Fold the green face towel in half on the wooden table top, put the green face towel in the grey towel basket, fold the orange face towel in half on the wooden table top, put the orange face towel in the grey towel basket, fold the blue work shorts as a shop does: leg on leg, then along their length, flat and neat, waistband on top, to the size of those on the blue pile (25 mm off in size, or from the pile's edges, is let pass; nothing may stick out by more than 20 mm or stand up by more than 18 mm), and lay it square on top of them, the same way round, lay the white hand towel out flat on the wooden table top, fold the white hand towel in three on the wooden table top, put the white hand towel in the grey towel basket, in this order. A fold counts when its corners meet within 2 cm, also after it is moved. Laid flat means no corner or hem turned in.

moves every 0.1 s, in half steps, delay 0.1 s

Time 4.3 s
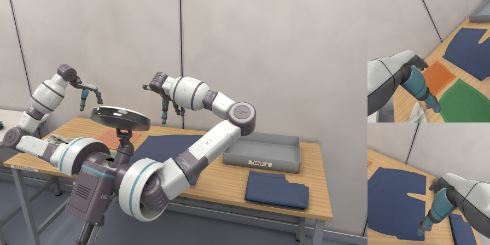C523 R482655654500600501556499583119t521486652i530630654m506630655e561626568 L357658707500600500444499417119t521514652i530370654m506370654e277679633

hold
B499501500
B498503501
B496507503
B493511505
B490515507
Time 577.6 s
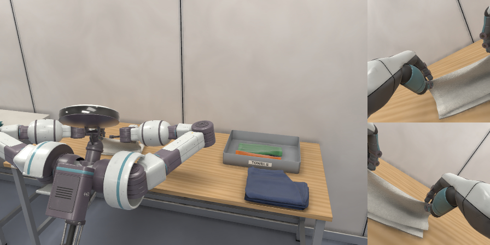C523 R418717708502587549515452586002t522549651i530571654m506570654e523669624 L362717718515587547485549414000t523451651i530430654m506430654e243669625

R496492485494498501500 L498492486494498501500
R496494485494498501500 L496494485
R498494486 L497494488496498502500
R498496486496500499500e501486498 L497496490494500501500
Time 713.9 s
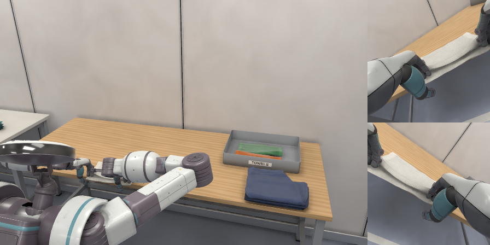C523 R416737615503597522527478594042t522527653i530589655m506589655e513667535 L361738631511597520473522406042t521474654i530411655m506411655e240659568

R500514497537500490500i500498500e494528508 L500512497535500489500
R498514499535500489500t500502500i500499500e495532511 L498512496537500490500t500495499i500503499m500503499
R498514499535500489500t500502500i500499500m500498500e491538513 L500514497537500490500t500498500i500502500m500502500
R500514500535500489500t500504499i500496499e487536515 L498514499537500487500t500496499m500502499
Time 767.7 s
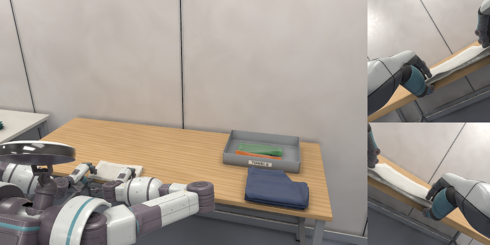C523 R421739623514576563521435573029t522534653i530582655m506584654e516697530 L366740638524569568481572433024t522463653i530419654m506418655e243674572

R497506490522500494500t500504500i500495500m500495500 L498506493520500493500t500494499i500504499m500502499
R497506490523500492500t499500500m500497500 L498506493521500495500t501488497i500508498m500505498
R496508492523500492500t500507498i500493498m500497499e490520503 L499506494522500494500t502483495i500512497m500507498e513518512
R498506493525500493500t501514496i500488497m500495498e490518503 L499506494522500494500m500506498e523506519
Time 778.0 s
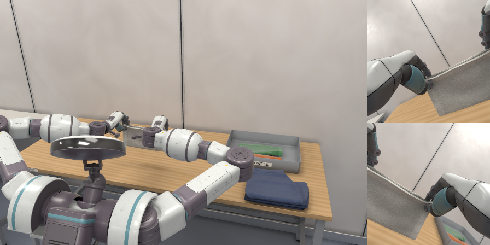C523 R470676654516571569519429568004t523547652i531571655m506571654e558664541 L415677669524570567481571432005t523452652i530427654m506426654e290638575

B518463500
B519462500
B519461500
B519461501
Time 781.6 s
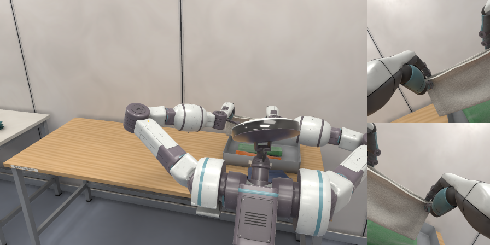C523 R624676684515571569519429568004t523547652i531571655m506571654e712664572 L568677699523570567482571432005t523452652i530427654m506426654e443638604

B509480500
B509482500
B508484500
B507486500
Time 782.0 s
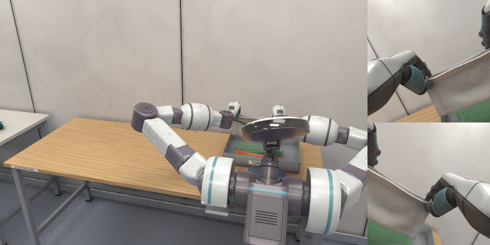C523 R632676686515571569519429568004t523547652i531571655m506571654e721664574 L577677701523570567482571432005t523452652i530427654m506426654e452638606

B506488500
B505490500
B504492500
B503494500
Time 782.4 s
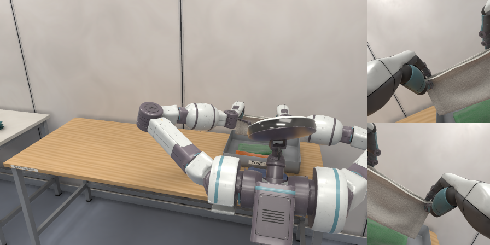C523 R638676687515571569519429568004t523547652i531571655m506571654e727664575 L583677702523570567482571432005t523452652i530427654m506426654e458638607

B502496500
hold
hold
hold
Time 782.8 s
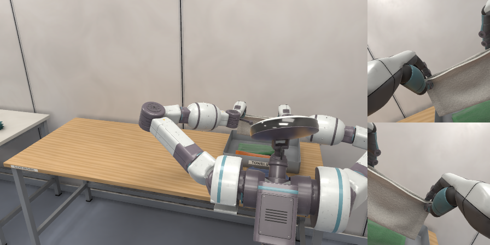C523 R640676688515571569519429568004t523547652i531571655m506571654e729664576 L585677702523570567482571432005t523452652i530427654m506426654e460638607

hold
hold
hold
hold
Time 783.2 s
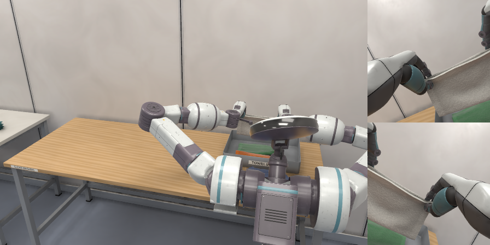C523 R640676688515571569519429568004t523547652i531571655m506571654e729664576 L584677702523570567482571432005t523452652i530427654m506426654e460638607

hold
hold
hold
hold
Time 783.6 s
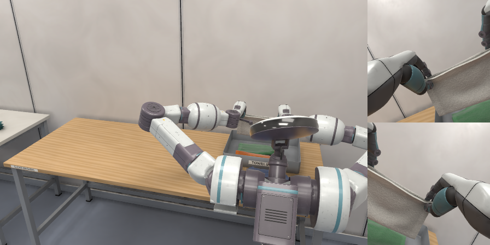C523 R640676688515571569519429568004t523547652i531571655m506571654e729664576 L584677702523570567482571432005t523452652i530427654m506426654e460638607

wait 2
R503500510 L503500510
R505502521 L505502521
R507504535503500500500 L508504536503500500500
R508506543e493506510 L510508544
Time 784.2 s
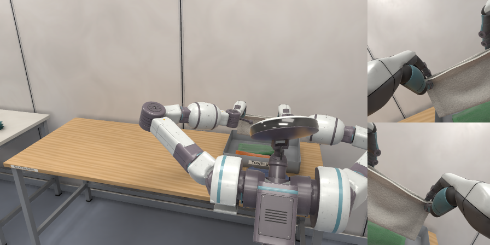C523 R640676689515571569519429568004t523547652i531571655m506571654e728665576 L585677704523570567482571432005t523452652i530427654m506426654e461637608

R509510546504500498500e492508511 L510510547503502500500
R508510543e492510511 L510510544
R509514541503500500500e492514511 L509514541504500498500
R509512539504500501500e493512510 L509514541504500498500
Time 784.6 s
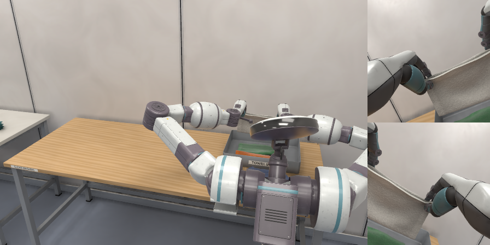C523 R642677698516569570518428567004t523547652i531571655m506571654e726667579 L587678713524569568481572433005t523452652i530427654m506426654e465639612

R510518537504500501500e494512508 L509518539
R508518536506500499500 L510516537503502500500
R510518534 L510518534506500499500
R510522534504500498500 L510524534506500499500
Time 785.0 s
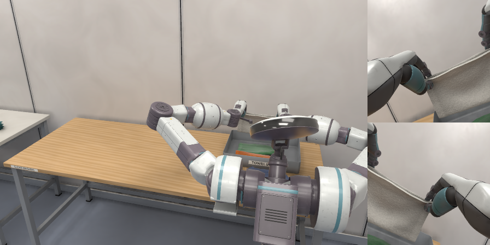C523 R644680707516568572518426565004t523547652i531571655m506571654e724669581 L589682722525568569482574435005t523452652i530427654m506426654e469641616

R511526535506500499500e494520508 L510528534504500498500
R510534534506500499500e494522508 L508532536504500498500
R508536533506500499500e490522510 L508536533507500498500
R508538530507500498500e490524510 L509536529507500498500
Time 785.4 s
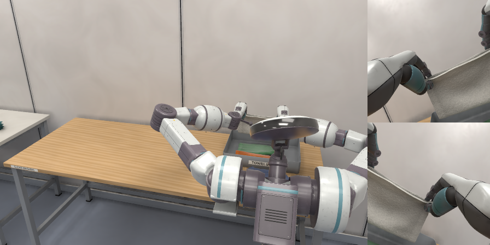C523 R646686714517565574518424563004t523547652i531571655m506572654e722673583 L591688729525566571482575437005t523452652i530427654m506426654e473645621

R506540522507500498500 L505540524507500498500
R505542514506500499500 L504544515
R502538507m500495498 L501538508503500500500
R502534501 L502532501503500500500
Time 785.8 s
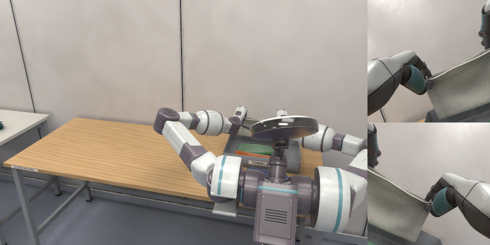C523 R647694719518562576517422560004t523547652i531571655m506572654e721679585 L592696735526562574483578440005t523452652i530427654m506426654e476652625

R500524497e500510500 L500526497
R498518496e500504500 L500518497
R500508497 L500510497
hold
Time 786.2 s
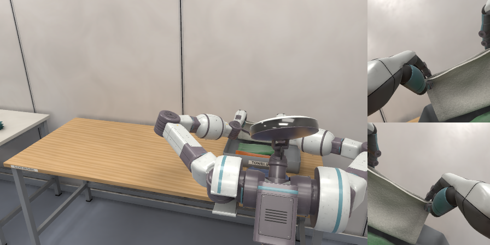C523 R647700719518562577517421559004t523547652i531571655m506571654e721682585 L592701735526561574483579441005t523452652i530427654m506426654e477655626

hold
R500500500
hold
hold
hold
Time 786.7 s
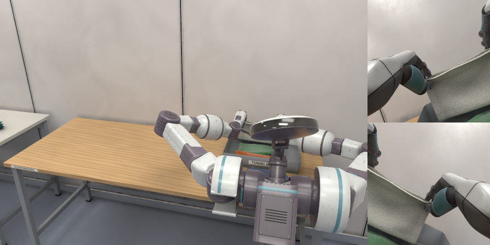C523 R647700719518562577517421560004t523547652i531571655m506571654e721682585 L592702734526561574483579441005t523452652i530427654m506426654e477656626

hold
R501502496 L501502496
R503506492 L503506492
R505510486 L502510487
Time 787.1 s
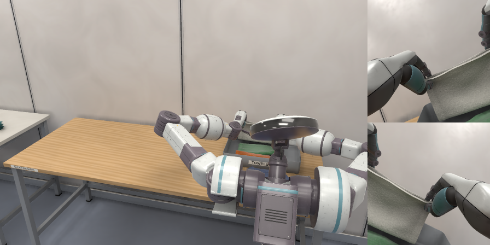C523 R647701719518562577517421560004t523547652i531571655m506571654e721682585 L593702734526561574483579441005t523452652i530427654m506426654e477656626

R503510482 L502512484
R500510480 L499512482
R497510480 L497510480
R493512480e508498493 L495510479
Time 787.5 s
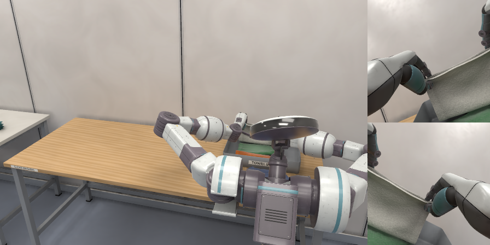C523 R648703716518562577517421559004t523547652i531571655m506571654e723684583 L593704731526561574483579441005t523452652i530427654m506426654e476657626

R493510480e502500497 L493510480
R493508480e508500493 L493510480497500500500
R495510479497500500500 L493508480
R495508479 L495508479497500500500
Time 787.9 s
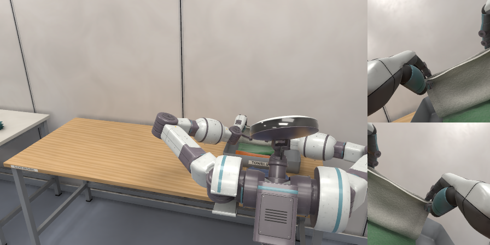C523 R646705711518562577517421559004t523547652i531571655m506571654e724684582 L592706727526562574483579440005t523452652i530427654m506426654e474657624

R495508479497500500500 L495506479
R495510479496500499500 L494508481497500500500
R494510481 L494508481496500502500
R491508481496500502500 L494510481496500502500
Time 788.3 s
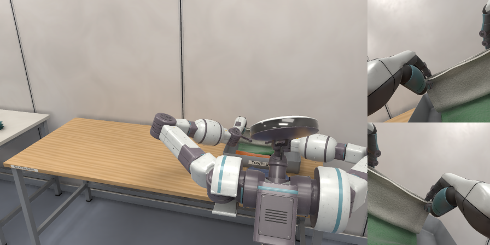C523 R646707707518563575517423561004t523547652i531571655m506571654e725685580 L590708722526563573483577439005t523452652i530427654m506426654e471658623

R494510481496500502500 L494510481496500502500
R496510482494500501500e502496497 L496512482494500501500
R496512482493500502500e502492497 L496510482493500502500
R495510484493500502500 L495512484493500502500
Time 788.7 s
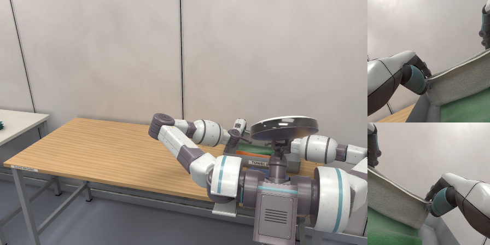C523 R645709704517565574518424563004t523547652i531571655m506571654e726686579 L589710719525565571482576437005t523452652i530427654m506426654e470657622

R496512482494500501500 L495514484493500502500
R496514485494500501500 L496514485
R497512488494500501500 L497510488496500502500
R497508490 L497508490
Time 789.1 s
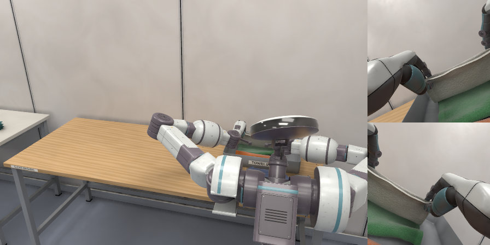C523 R643712699516569571518428567004t523547652i531571655m506571654e727685579 L588713715524569568481572434005t523452652i530427654m506426654e468657621

R498504493497500500500 L498506493497500500500
R500504497
hold
hold
